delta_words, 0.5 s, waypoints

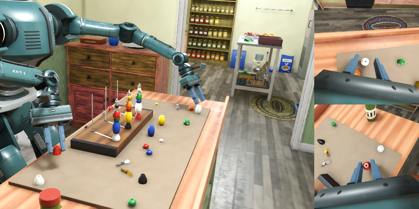R -266 429 794, 27 82 -50, -88 1 -47, 24. L 220 429 1325, 46 82 -35, -60 0 -80, 45. Base. Camera 508, 2 33 94, 100 -6 0

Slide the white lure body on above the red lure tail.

R right 84 up 110 away 142 ccw 29 close 23 L right 0 B500500500
